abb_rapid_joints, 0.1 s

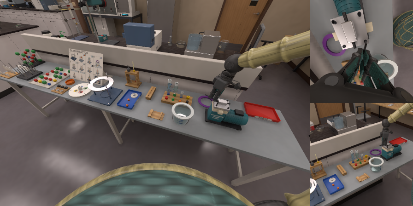R joints 152 40 9 116 -55 -47 -10, 652 -373 212, 6 4 -100, -64 77 -1, 4. Torso joints 625. Base. Head 0 46. Camera 131 -1 695, 70 0 -72, 0 -100 0
MoveAbsJ [151.8,40.0,9.3,116.0,-54.7,-46.8,-9.6], vmax, fine, tool0;
g_MoveTo 4.1;
Set_torso [624.9];
Set_base [0.0,0.0,0.0];
Set_head [0.1,45.9];

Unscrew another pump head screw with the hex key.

MoveAbsJ [152.9,38.6,8.1,115.5,-52.8,-46.5,-4.8], vmax, fine, tool0;
g_MoveTo 0.0;
